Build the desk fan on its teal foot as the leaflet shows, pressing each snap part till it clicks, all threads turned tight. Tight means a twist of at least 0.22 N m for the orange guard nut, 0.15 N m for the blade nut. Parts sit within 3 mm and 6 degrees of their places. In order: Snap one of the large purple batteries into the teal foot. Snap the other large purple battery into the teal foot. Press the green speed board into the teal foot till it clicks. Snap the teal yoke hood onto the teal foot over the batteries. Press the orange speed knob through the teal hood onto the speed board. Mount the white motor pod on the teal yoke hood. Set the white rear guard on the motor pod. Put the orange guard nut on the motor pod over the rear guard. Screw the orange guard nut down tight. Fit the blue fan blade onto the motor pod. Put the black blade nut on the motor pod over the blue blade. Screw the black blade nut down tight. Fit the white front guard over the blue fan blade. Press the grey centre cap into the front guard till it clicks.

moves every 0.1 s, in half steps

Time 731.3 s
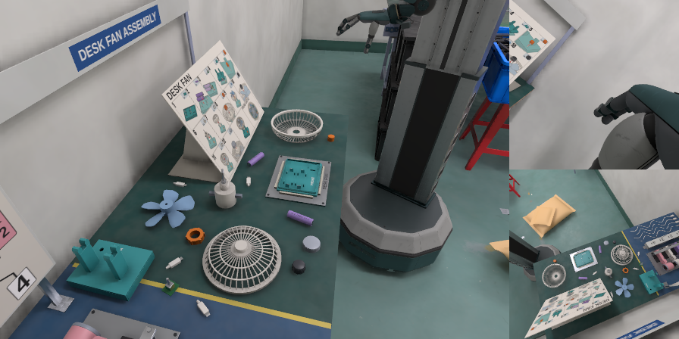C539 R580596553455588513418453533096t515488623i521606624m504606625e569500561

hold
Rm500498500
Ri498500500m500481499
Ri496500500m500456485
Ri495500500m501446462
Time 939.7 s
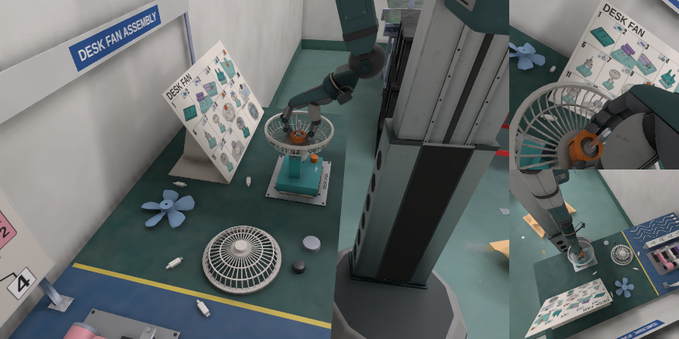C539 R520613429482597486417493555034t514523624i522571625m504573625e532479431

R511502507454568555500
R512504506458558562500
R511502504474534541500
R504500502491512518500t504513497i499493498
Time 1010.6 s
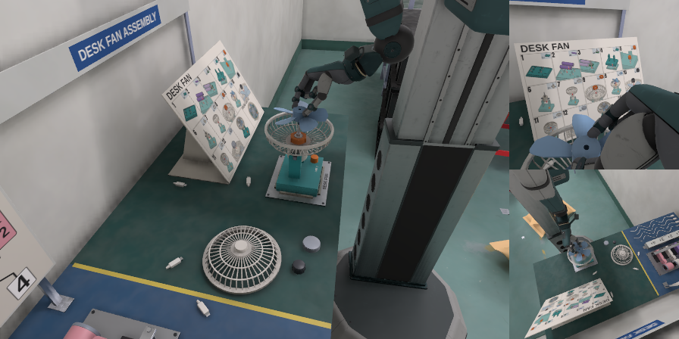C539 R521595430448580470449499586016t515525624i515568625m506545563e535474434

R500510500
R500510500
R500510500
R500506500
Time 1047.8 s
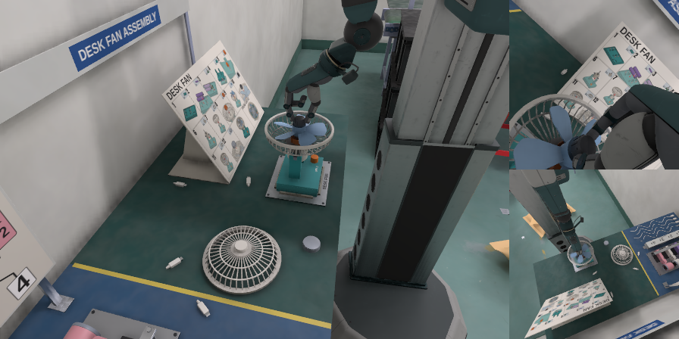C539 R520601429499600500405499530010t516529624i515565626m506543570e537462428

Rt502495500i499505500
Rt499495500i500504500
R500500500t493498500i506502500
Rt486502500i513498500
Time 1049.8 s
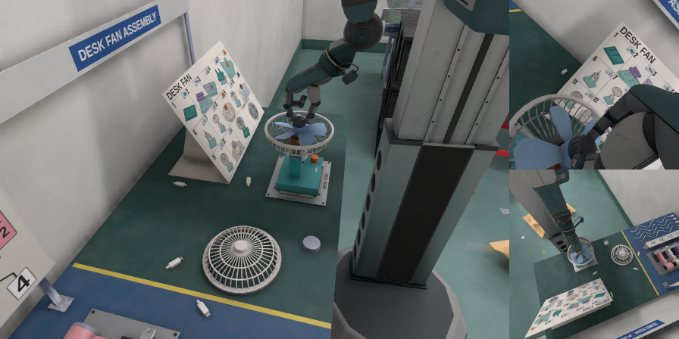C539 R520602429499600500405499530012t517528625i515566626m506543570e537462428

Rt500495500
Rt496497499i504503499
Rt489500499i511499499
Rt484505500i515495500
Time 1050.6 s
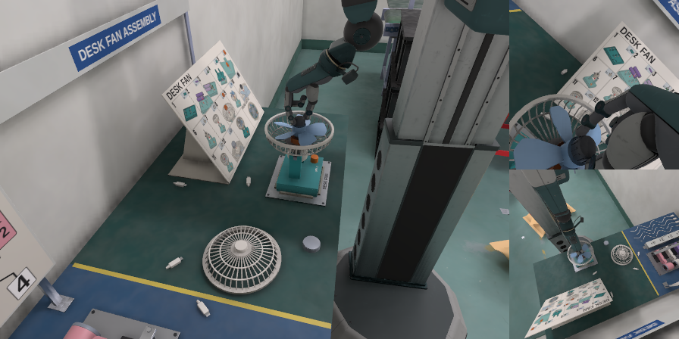C539 R520601429499600500405499530001t501535624i530559625m506543570e537462428

Rt510507500
Ri495492498
Rt510506499i495492497
Rt511507498i494492497
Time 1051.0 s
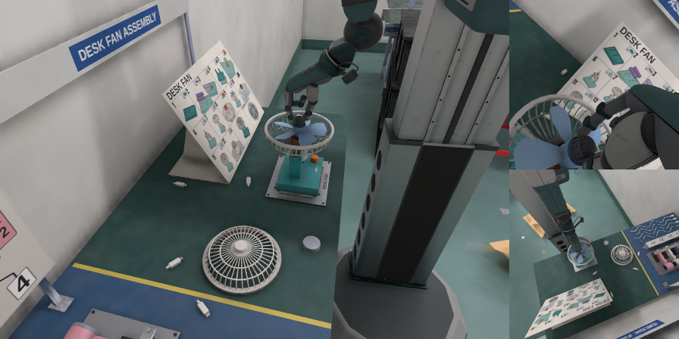C539 R520601429499600500405499530003t503534625i528560626m506543570e537462428

Rt511507497i493492496
Rt512508497i493491496
Rt512509497i493490496
Rt511511497i494489497
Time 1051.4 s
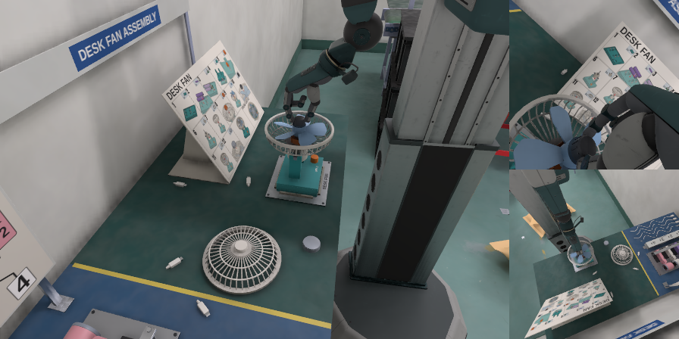C539 R520601429499600500405499530010t511529625i519564626m506543570e537462428

Rt509512497
Rt505500500i497500500
Rt503497500i499503500
Rt502496499i499504499
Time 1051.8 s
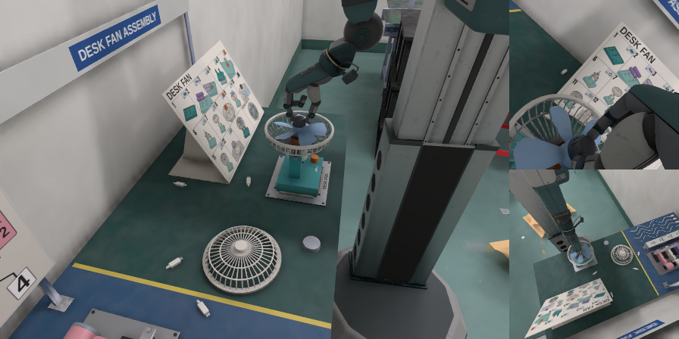C539 R520601429499600500405499530014t516527625i515567626m506543570e537462428

Rt499497499i502503499
Rt492499500i508501500
Rt485503500i513497500
Rt484507500i514493500
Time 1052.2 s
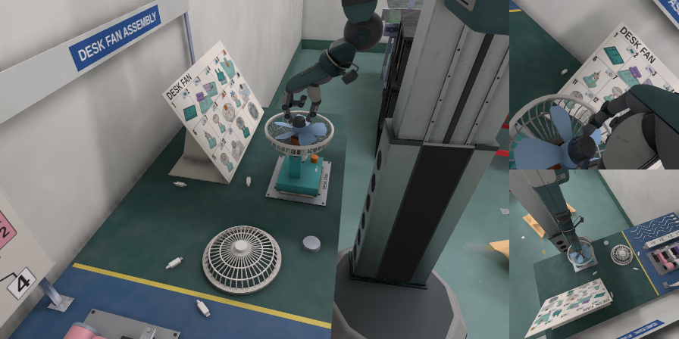C539 R520601429499600500405499530014t505526624i526567626m506543570e537462428

Rt491508500i509492500
Rt500510500i501491499
Rt507512499i495489498
Rt509512499i493488497
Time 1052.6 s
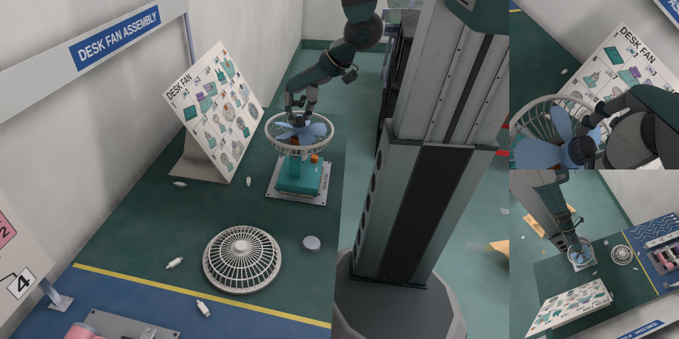C539 R520601429499600500405499530001t502535624i530559626m506543570e537462428

Rt509506499i494491497
Rt510506499
Ri494492497
Rt511507498i493492497
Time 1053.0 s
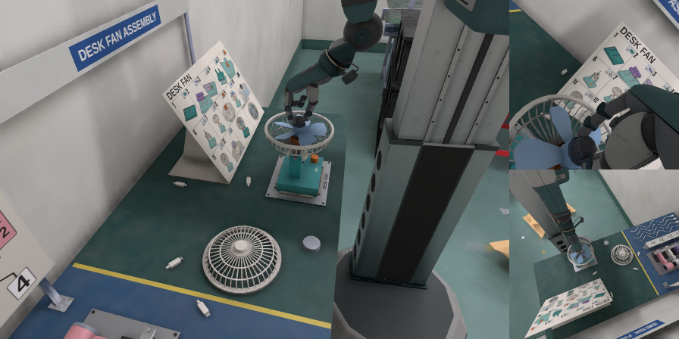C539 R520601429499600500405499530005t505532625i527561626m506543570e537462428

Rt512508497i493492496
Rt512509496i493491496
Rt511511496i494490496
Ri496489497
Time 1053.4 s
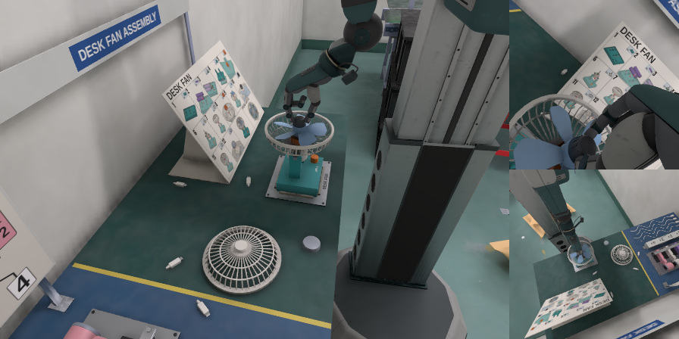C539 R520602429499600500405499530010t514529624i517564626m506543570e537462428

Rt507512497
Rt502499500i498502500
Rt502495500i499505500
Rt500495500
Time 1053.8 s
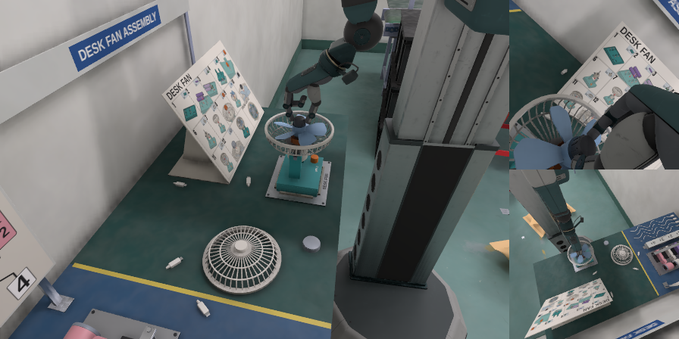C539 R520601429499600500405499530015t517526625i515568626m506543570e537462428

Rt495497500i505502500
Rt487502500i511498500
Rt484506500i515494500
Rt488509500i512492500
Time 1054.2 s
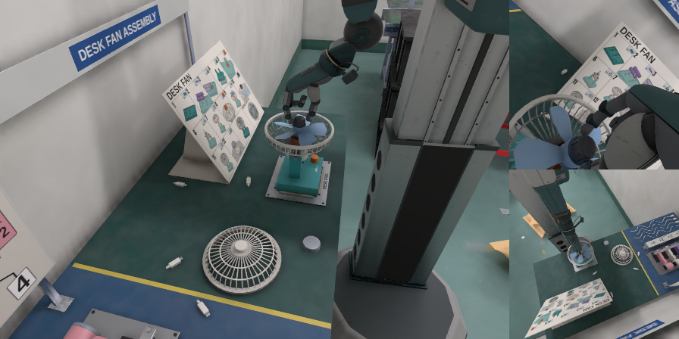C539 R520601429499600500405499530012t502528625i529565626m506543570e537462428

Rt496509499i504492499
Rt505511499i497490498
Rt509512499i493488497
Rt510507500i494491498
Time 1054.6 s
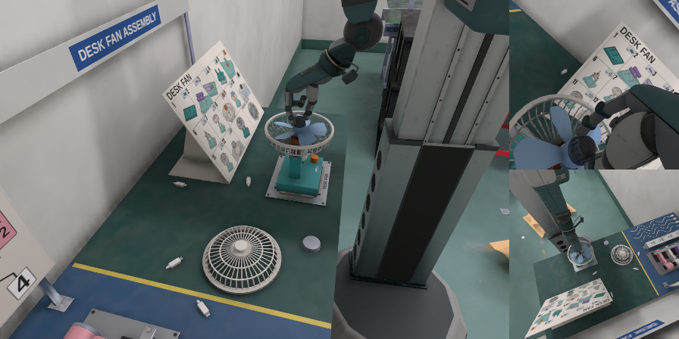C539 R520601429499600500405499530001t502535625i530559626m506543570e537462428

Rt510506499i494491497
Ri494492497
Rt511507498i494492496
Rt512508498i493491496
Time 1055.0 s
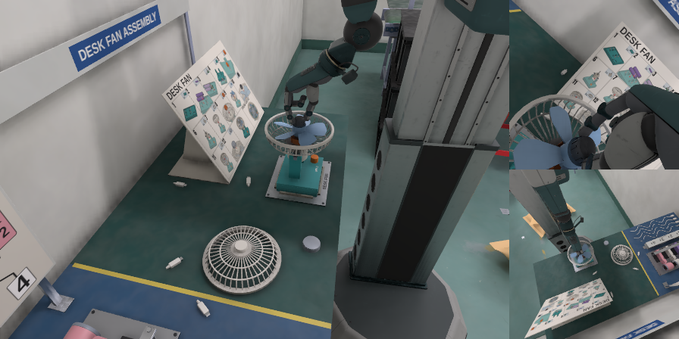C539 R520601429499600500405499530006t505532625i526562626m506543570e537462428

Rt512508497i493491496
Rt512510496i494490496
Rt510511496i495489496
Ri497488497
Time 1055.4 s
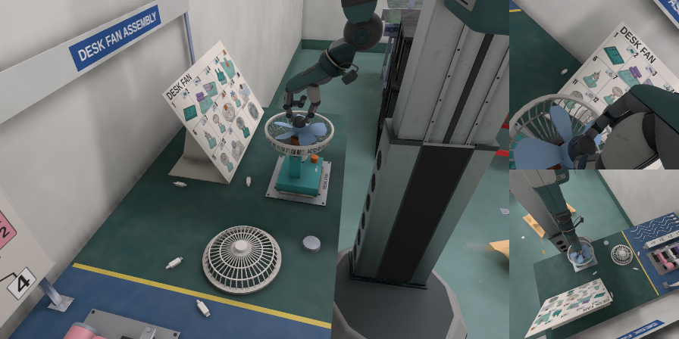C539 R520602429499600500405499530010t515529624i517565626m506543570e537462428

Rt503499500i497500500
Rt502496500i499503500
Rt501495500i499504500
R500500500t497497500i502503500
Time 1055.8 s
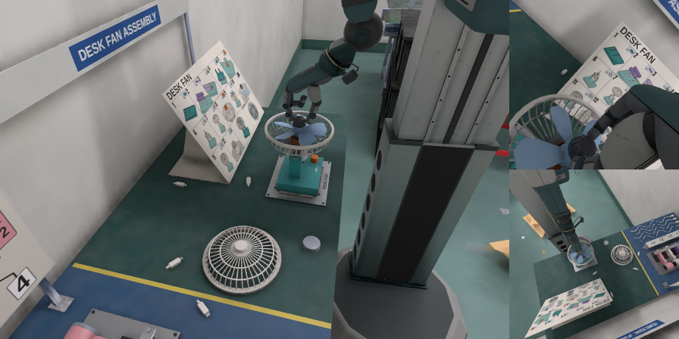C539 R520601429499600500405499530016t517525624i515568626m506543570e537462428

Rt490500500i509500500
Rt485505500i515496500
Rt485508500i514493500
Rt492508499i507492499
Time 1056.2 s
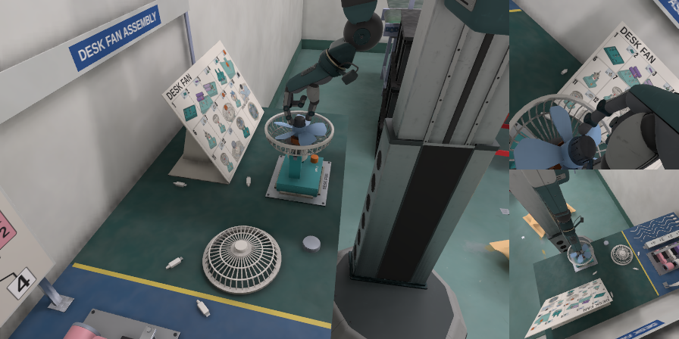C539 R520601429499600500405499530009t500529625i531564626m506543570e537462428

Rt501510499i499490498
Rt508512499i494488497
Rt509511499i493489497
Rt510506500i495492498
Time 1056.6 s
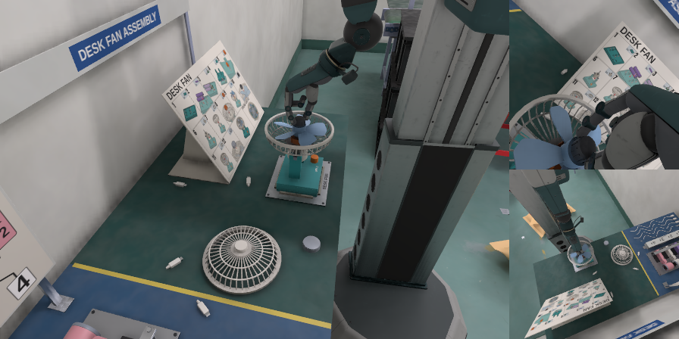C539 R520601429499600500405499530001t502535624i529559626m506543570e537462428

Rt510506499i495492497
Rt511506499i494492497
Rt511507498i493492497
Rt512508497i493492496
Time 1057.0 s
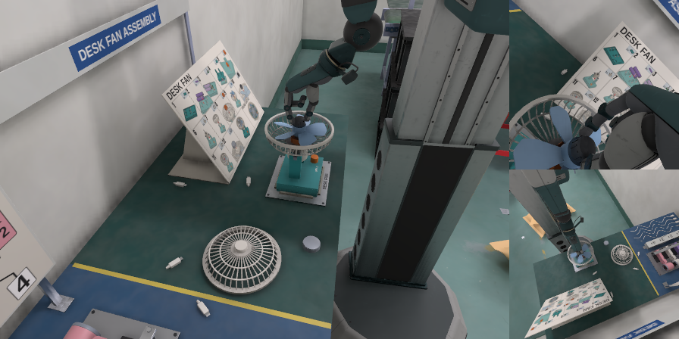C539 R520601429499600500405499530006t506531625i524562626m506543570e537462428

Rt512509496i493491496
Rt512511496i494490496
hold
Rt508513497i499488497
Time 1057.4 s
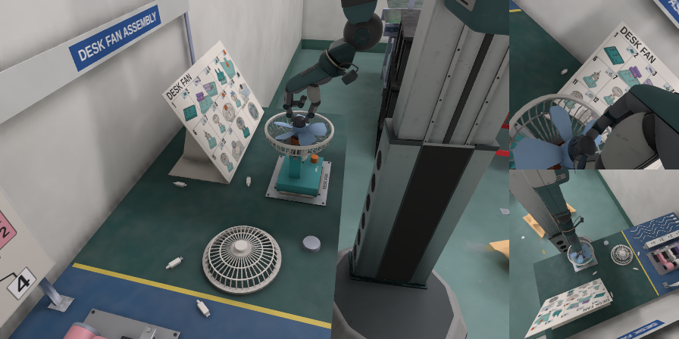C539 R520602429499600500405499530010t514529624i516565626m506543570e537462428

Rt503498500i498502500
Rt502495500i498505500
Rt499496500i500504500
Rt493498500i506502500
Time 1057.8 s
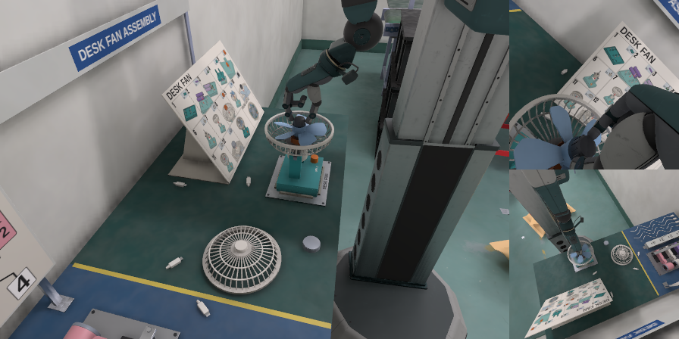C539 R520601429499600500405499530016t516525624i515569626m506543570e537462428

Rt486503500i513497500
Rt484507500i515494500
Rt489508500i510492500
Rt498509499i502491499
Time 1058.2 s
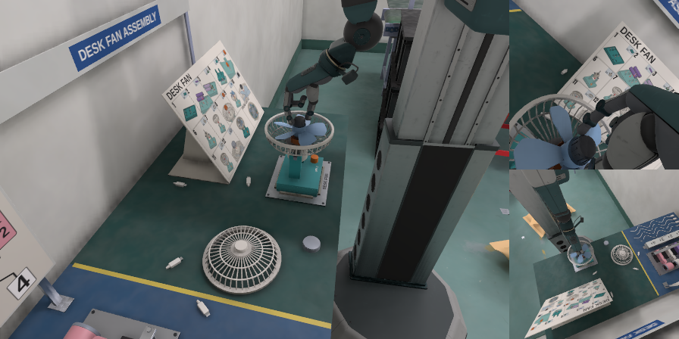C539 R520601429499600500405499530007t499531625i531562626m506543570e537462428

Rt506511499i496489498
Rt510512499i494488497
Rt510507500i495491498
Rt510506499i495492497
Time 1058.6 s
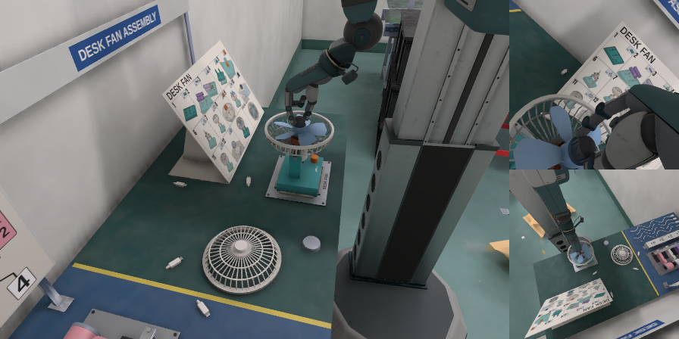C539 R520601429499600500405499530002t503535625i529559626m506543570e537462428

Rt510506498i494492496
Rt511507498i493492496
Rt511508497i492492496
Rt512509497i493491497
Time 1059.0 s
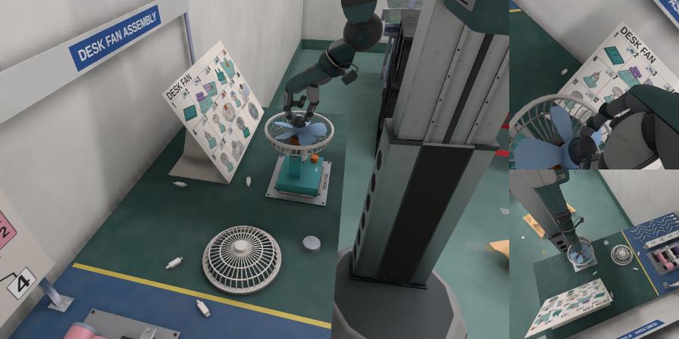C539 R520602429499600500405499530008t508531625i523563626m506543570e537462428

Rt512510497i494490497
Ri495489497
Rt508512496
Rt503499500i498501500
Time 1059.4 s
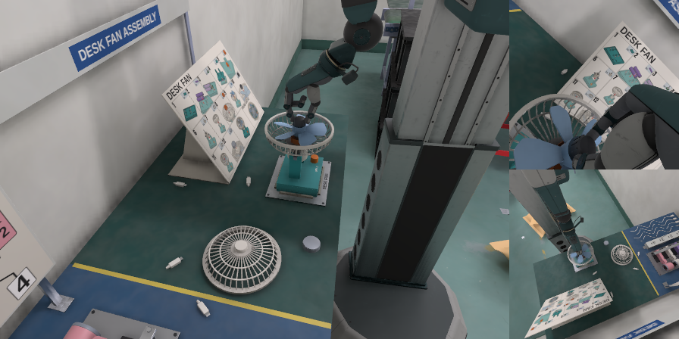C539 R520602429499600500405499530010t516529625i515565626m506543570e537462428

Rt502496500i499504500
Rt501496500i500505500
Rt496497499i504503499
Rt489500500i511500500
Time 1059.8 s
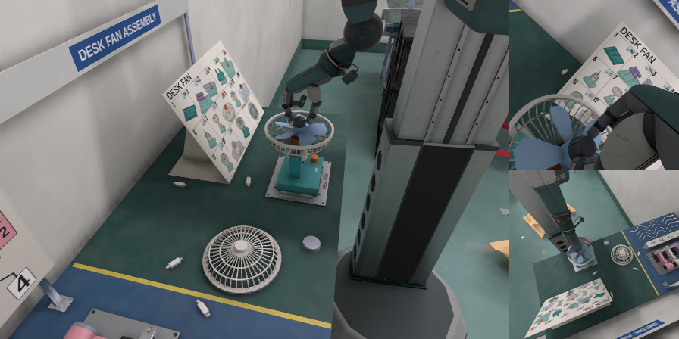C539 R520601429499600500405499530017t514525624i517569626m506543570e537462428

Rt484505500i515495500
Rt486508500i513493500
Rt494509499i505492499
Rt503511499i498490498
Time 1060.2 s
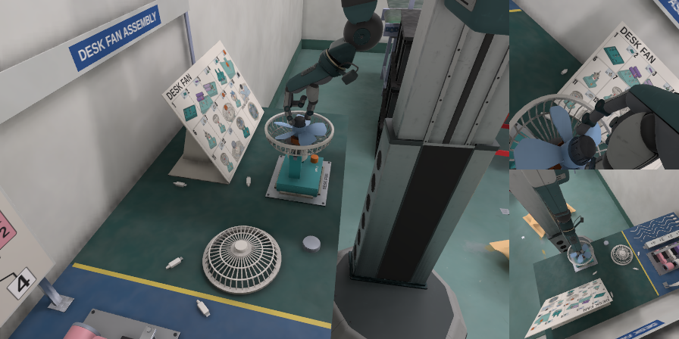C539 R520601429499600500405499530004t500533624i531561625m506543570e537462428

Rt508512499i493488497
Rt510507500
hold
Rt510506499i494492497
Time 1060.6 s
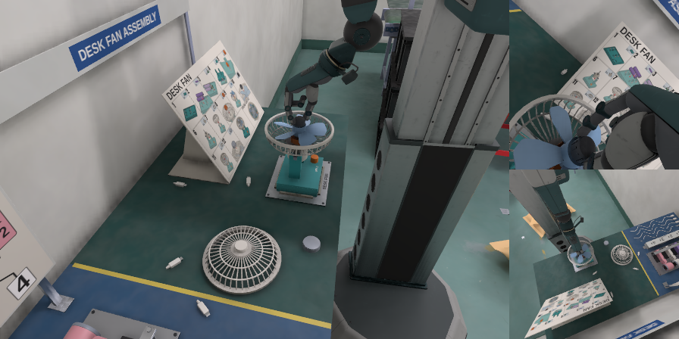C539 R520601429499600500405499530002t503534625i529560626m506543570e537462428

Rt511507498i494492497
Rt511507497i493492496
Rt511509497i493491496
Rt511510497i493490497
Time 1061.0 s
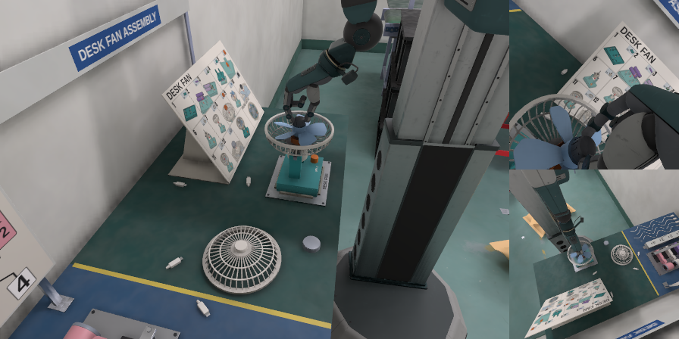C539 R520602429499600500405499530009t510530625i521564626m506543570e537462428

Rt511511497i495489497
Rt509512496
Rt504500500i498500500
Rt502497500i498503500
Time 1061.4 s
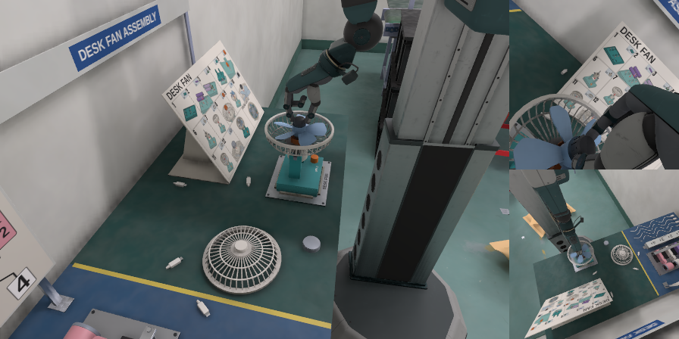C539 R520602429499600500405499530012t516528625i516566626m506543570e537462428

Rt501496500i498505500
Rt498497499i501503499
Rt491499499i508501499
Rt486503500i514497500
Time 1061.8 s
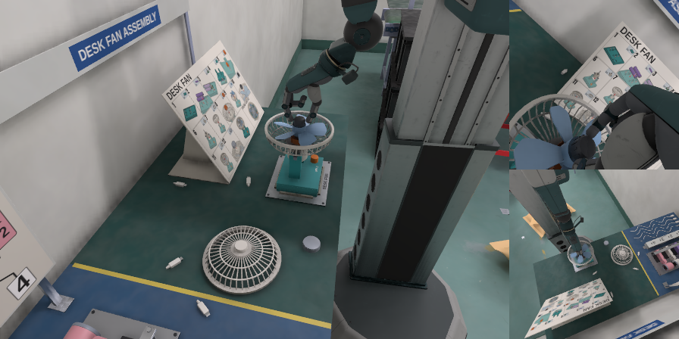C539 R520601429499600500405499530016t511525624i520569625m506543570e537462428

Rt485507500i515493500
Rt491508500i509492500
Rt499510500i500491499
Rt506512499i494489498
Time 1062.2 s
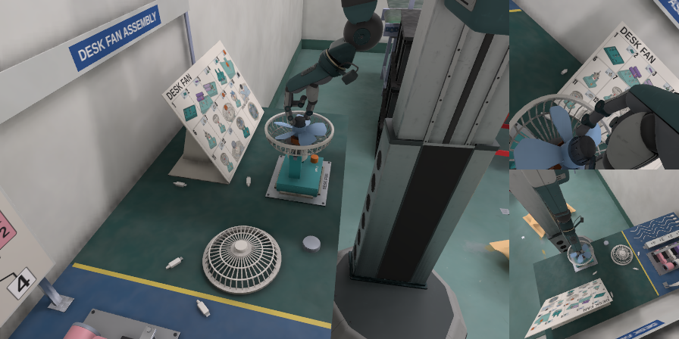C539 R520601429499600500405499530002t501534625i530560625m506543570e537462428

Rt509512498i493488497
Rt510506499i495491497
Ri495492497
Rt511506499i494492497
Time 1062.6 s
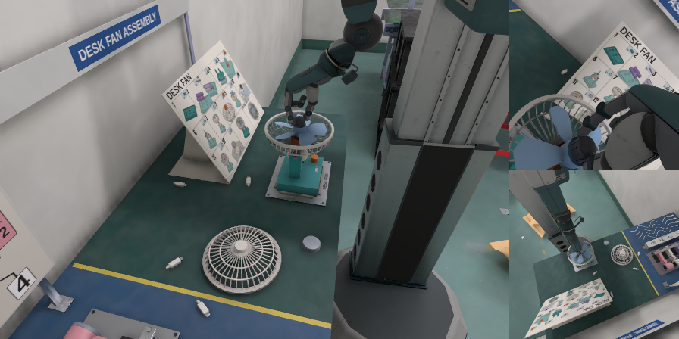C539 R520602429499600500405499530003t503534624i528560626m506543570e537462428

Rt511507498i493492497
Rt512508497i493492496
Rt512509497i493491496
Rt512510497i494490497
